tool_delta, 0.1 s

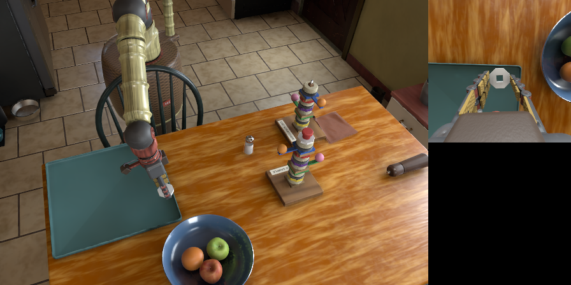R -158 1018 740, 16 99 7, 41 0 -91, 51. Base. Camera 1130, 1 73 68, 100 -1 0

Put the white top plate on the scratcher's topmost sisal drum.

R544492474501501501491 B500500500
